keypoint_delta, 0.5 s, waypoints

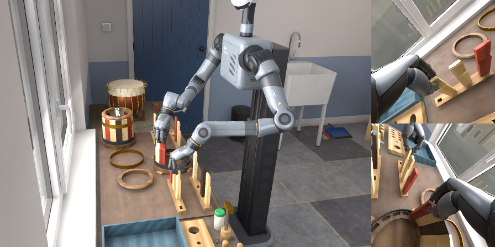R -92 784 1584, 0 100 -4, -46 -3 -89, 5, tips 17 36 123, 25 58 124, 6 57 124, -14 43 56. L -8 801 1320, 0 100 0, 97 0 23, 5, tips 17 -35 123, 24 -57 124, 6 -56 124, -13 -40 63. Base. Camera 980, 1 40 92, 100 -3 0

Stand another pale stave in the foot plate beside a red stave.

R500505500498501495502501503t505534483i499482492m500483490r500499501 L500500500495499499506499501t505467483i498520491m500517491r500499495 B500500500
